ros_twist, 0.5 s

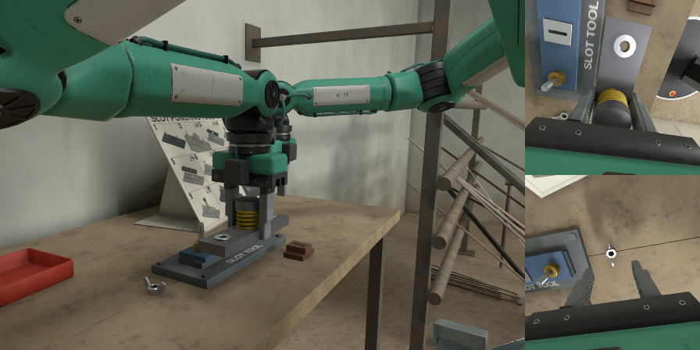R 617 -144 89, 1 1 -100, 21 -98 0, 56. L 473 80 87, 0 0 -100, -98 -22 0, 48. Base. Camera 41 507 274, 68 -72 -16, -73 -69 1

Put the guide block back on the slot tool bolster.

right_twist: {linear: {x: 0.001, y: -0.001, z: -0.001}, angular: {x: 0.00, y: 0.00, z: 0.00}}
right_gripper: {position: 0.056}
left_twist: {linear: {x: 0.171, y: -0.072, z: 0.020}, angular: {x: -0.01, y: 0.00, z: -0.02}}
left_gripper: {position: 0.038}
cmd_vel: {linear: {x: 0.000, y: 0.000}, angular: {z: 0.000}}
